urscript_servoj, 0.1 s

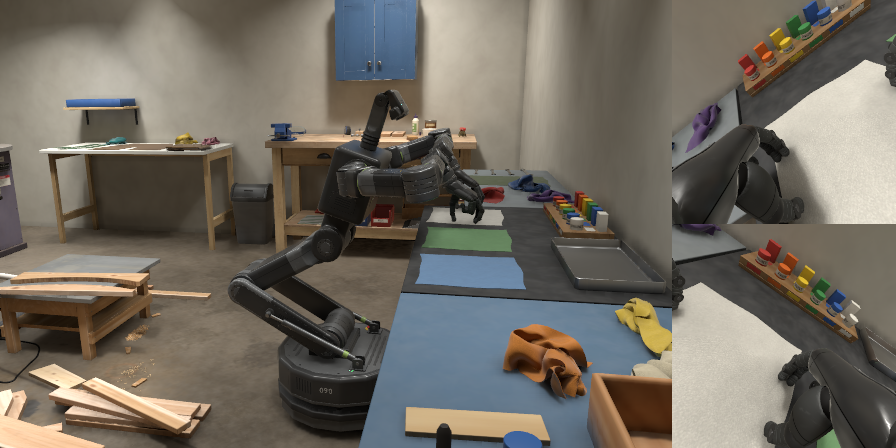R joints 116 45 -85 135 -116 89 -88, 460 -106 17, 0 9 -100, 100 0 0, 55, tips 15 12 124, 24 82 126, 6 82 125, -10 40 66, -22 39 60. L joints 125 45 -96 135 66 -82 95, 461 105 17, 0 -8 -100, -100 0 0, 55, tips 15 -12 125, 23 -82 125, 6 -82 125, -10 -40 66, -21 -39 60. Torso joints 100. Base. Camera 505 -2024 459, -24 94 -24, 97 25 -2
servoj([2.0195, 0.7827, -1.4901, 2.3646, -2.0203, 1.5591, -1.5318]) # right
rq_move(108) # right
set_thumb([0.015, 0.012, 0.124]) # right
set_index([0.024, 0.082, 0.126]) # right
set_middle([0.006, 0.082, 0.125]) # right
set_ring([-0.010, 0.040, 0.066]) # right
set_little([-0.022, 0.039, 0.060]) # right
servoj([2.1903, 0.7787, -1.6737, 2.3593, 1.1584, -1.4369, 1.6543]) # left
rq_move(108) # left
set_thumb([0.015, -0.012, 0.125]) # left
set_index([0.023, -0.082, 0.125]) # left
set_middle([0.006, -0.082, 0.125]) # left
set_ring([-0.010, -0.040, 0.066]) # left
set_little([-0.021, -0.039, 0.060]) # left
set_torso([0.100])
set_base([0.000, 0.000, 0.0000])

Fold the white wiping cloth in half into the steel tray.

servoj([2.0110, 0.7831, -1.4966, 2.3674, -2.0337, 1.5556, -1.5283]) # right
set_ring([-0.010, 0.040, 0.065]) # right
set_little([-0.021, 0.039, 0.060]) # right
servoj([2.1824, 0.7778, -1.6789, 2.3616, 1.1457, -1.4349, 1.6594]) # left
set_thumb([0.015, -0.012, 0.124]) # left
set_index([0.023, -0.081, 0.125]) # left
set_base([0.000, 0.000, -0.0005])
